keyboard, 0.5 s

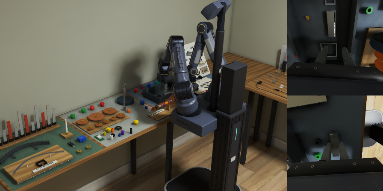R 354 1346 2739, 0 100 0, 64 0 -77, 20. L 151 1296 2766, -3 100 -2, 60 0 -80, 40. Base. Camera 1372, 0 44 90, 100 0 0

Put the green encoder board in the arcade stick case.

R> a51 r62 w58 q2 x4 L> a71 r16 s94 k2 e13 j3
